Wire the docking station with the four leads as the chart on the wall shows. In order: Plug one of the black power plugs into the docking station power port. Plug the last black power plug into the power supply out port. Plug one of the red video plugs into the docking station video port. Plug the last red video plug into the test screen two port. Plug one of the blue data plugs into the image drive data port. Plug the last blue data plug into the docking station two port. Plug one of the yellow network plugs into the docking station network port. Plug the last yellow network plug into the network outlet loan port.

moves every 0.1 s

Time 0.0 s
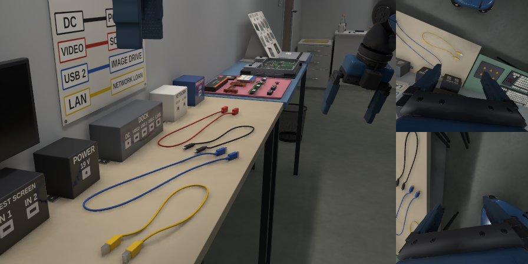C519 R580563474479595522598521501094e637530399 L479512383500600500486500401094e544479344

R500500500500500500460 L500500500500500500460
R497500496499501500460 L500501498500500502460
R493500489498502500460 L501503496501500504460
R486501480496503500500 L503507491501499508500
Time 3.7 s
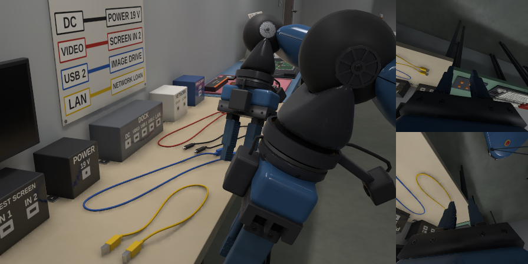C519 R512569423478592468583500444030e603529436 L503563341462592506483500401040e601531328

B535450484
B536448483
B537448483
B537449483
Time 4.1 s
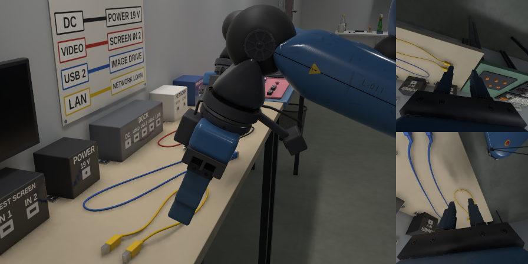C519 R503569455476592469580500440030e595529462 L490563373463593508478500402040e588531355

B535450484
B533453485
B531457486
B527462488
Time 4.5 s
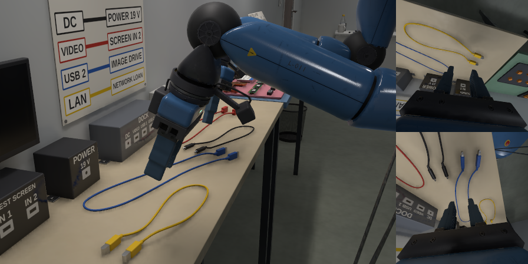C519 R497569485475592470577500436030e589529487 L479563404463593510474500404040e576531381

B523467489
B519473491
B515480493
B510487496
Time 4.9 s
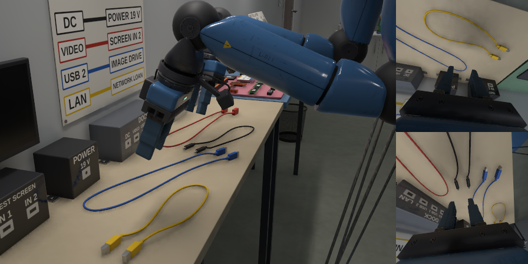C519 R493569502474592470575500434030e586529502 L474563422464593510471499404040e570531396

B504494498
hold
hold
hold
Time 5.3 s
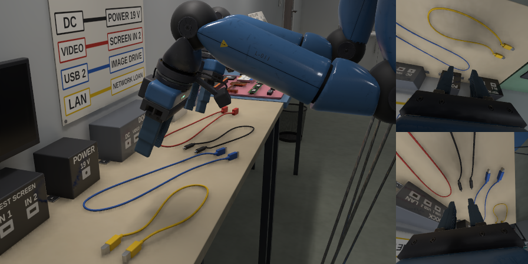C519 R493569504474592471575500434030e585529504 L474563423464592511471500404040e569531398

hold
hold
R499508501
R498516499500499500500
